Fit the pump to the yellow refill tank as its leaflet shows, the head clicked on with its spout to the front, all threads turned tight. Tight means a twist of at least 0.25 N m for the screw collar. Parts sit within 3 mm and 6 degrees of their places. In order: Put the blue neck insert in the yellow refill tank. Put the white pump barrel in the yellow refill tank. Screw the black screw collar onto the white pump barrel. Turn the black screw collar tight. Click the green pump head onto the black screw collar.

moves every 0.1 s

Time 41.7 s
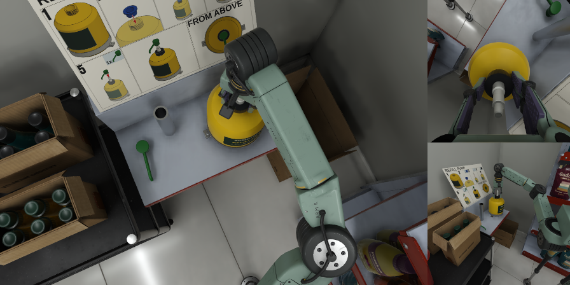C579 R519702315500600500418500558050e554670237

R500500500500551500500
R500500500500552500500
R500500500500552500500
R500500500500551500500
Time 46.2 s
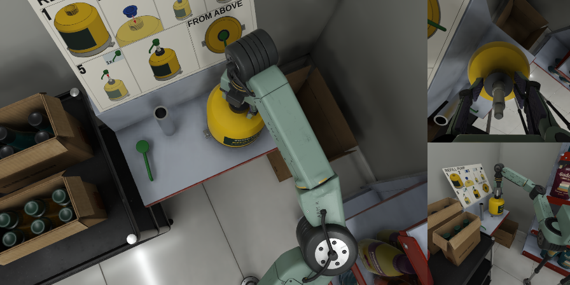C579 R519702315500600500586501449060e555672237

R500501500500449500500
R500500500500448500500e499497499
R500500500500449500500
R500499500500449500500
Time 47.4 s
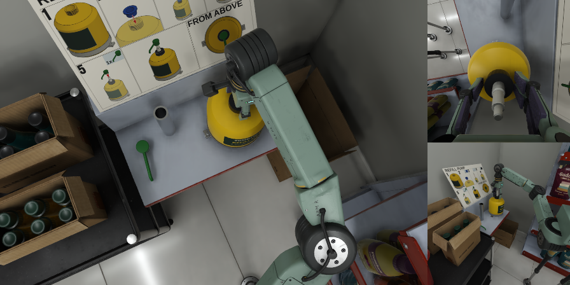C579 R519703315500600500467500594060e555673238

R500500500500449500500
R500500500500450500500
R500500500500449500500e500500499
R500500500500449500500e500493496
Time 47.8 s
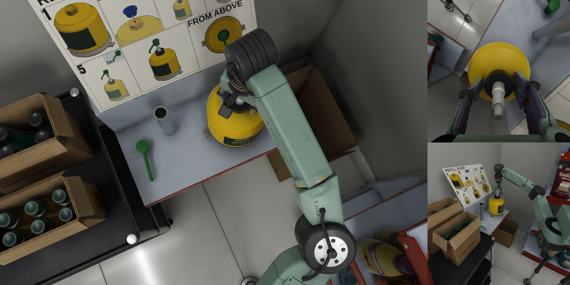C579 R519703315500600500415500552060e555673238

R500500500500449500500
R500500500500448500500
R500500500500452500500
R500500500500470500500
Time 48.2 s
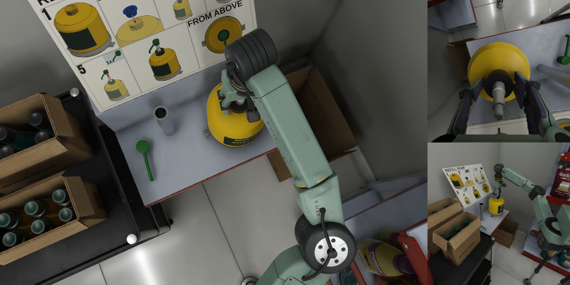C579 R519702315500600500403500474060e555674238

R499500500500490500500
hold
R500500500
R500500500500500500480
hold
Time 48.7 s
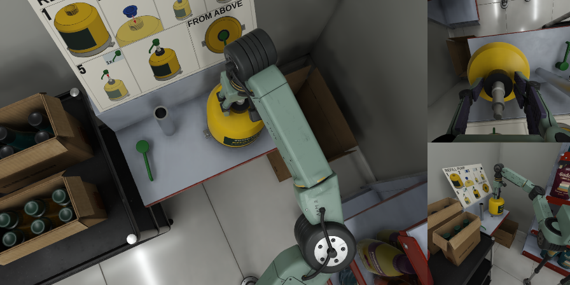C579 R519702315500600500405500470060e555674238

hold
hold
hold
hold
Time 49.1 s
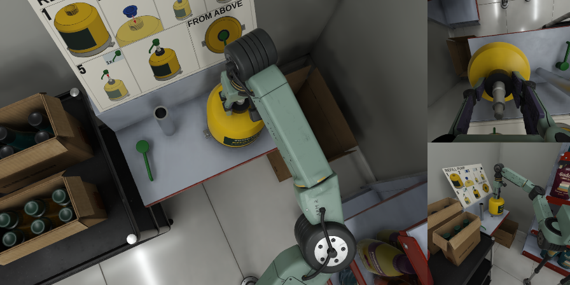C579 R519702315500600500405500470050e555674238

R500500500500504500500
R500500500500523500500
R499500500500543500500
R499500500500552500500
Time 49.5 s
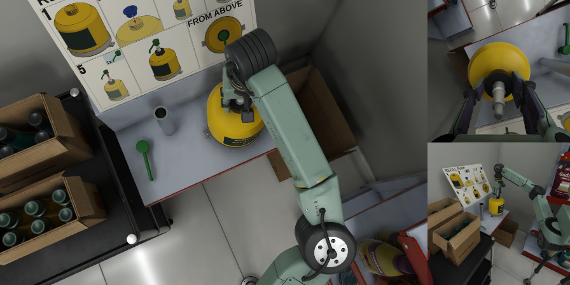C579 R519702315500600500400500504050e555673238

R500500500500553500500
R500500500500552500500
R500501500500552500500
R500501500500553500500
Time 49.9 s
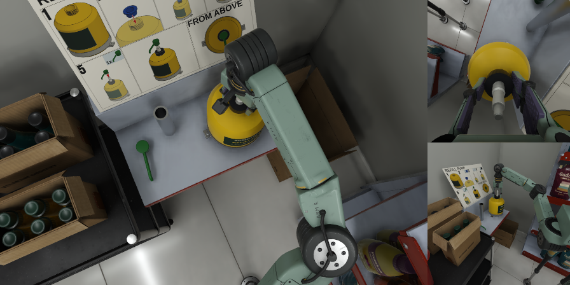C579 R519703315500600500434500575050e554670237

R500501500500553500500e499490495
R500501500500553500500
R500501500500552500500
R500501499500554500500
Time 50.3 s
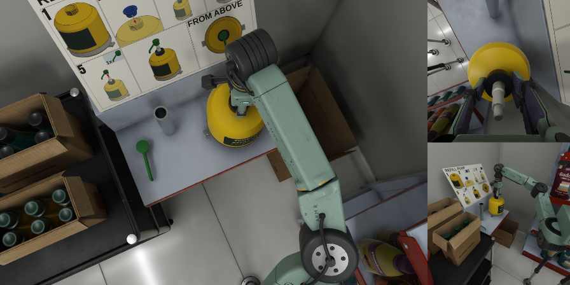C579 R519703315500600500508500600050e554666235

R500501499500554500500
R500501499500553500500e500497499
R500501499500554500500e501501500
R500501499500553500500
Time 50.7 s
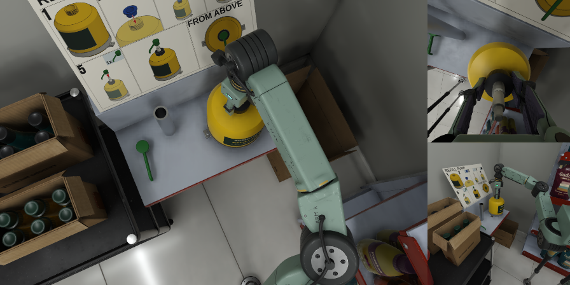C579 R519703315499600500578500562050e554665234

R500501499500552500500e501500500
R500501499500553500500e502503501
R500501499500553500500
R500501499499554500500e500500500
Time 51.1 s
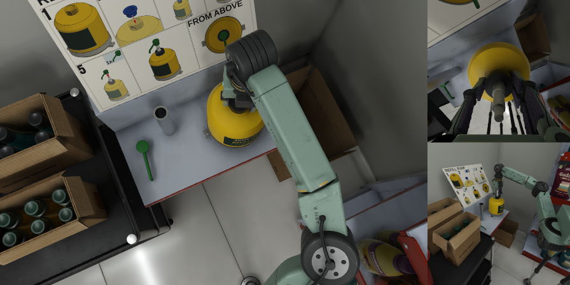C579 R519703315500600501599500487050e554664234

R500501499499554500500e501503501
R500501499500553500500
R500501499500550500500e500500500
R500501499500539500500e501506503
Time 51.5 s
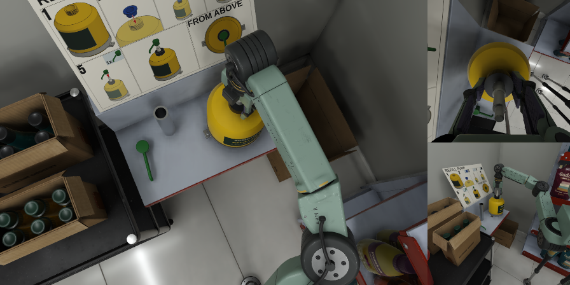C579 R519703315500600501560501420050e554664234

R500500499500525500500
R499500499500515500500
R499500499500512500500
hold
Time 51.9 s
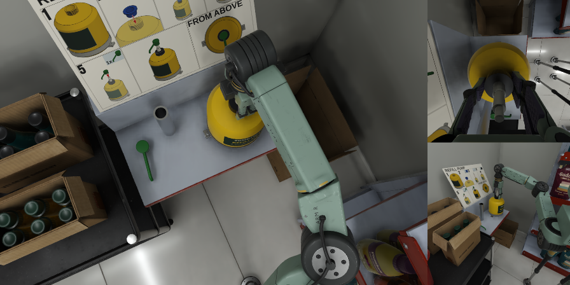C579 R519703315500600501536501407050e554665234

hold
hold
R499500499499501501512
hold
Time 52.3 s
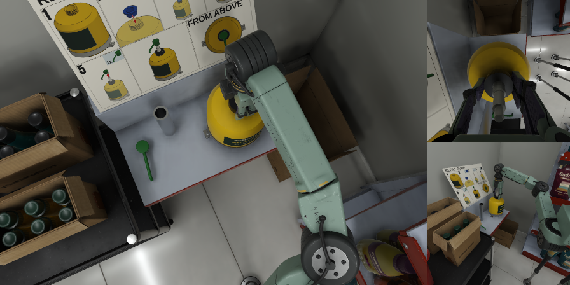C579 R519703315500600500534500406053e554665234

hold
hold
hold
hold
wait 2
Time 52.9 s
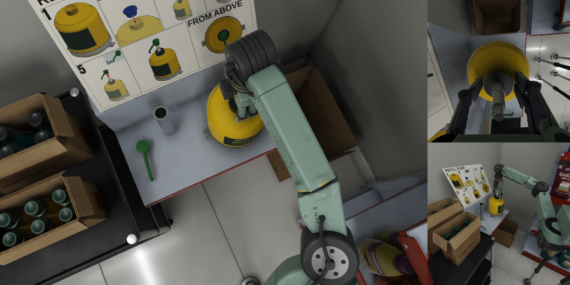C579 R519703315500600500534500406062e554665234

R500490500500497500500
R500479500500493500500
R500467500501489500500
R499462499501487499500e488495506
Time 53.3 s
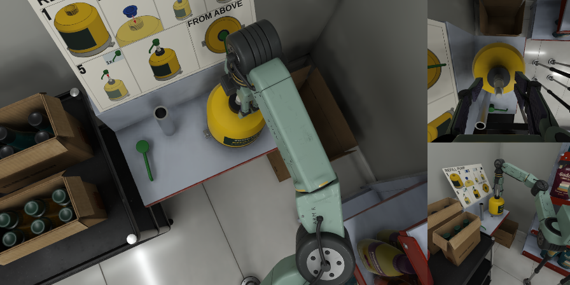C579 R519692314500600501545501411062e551662235

R493471494503486498500e496499503
R487488490506486497500e509502495
R482504485509486496500e520508490
R478516482511487496500e525513487
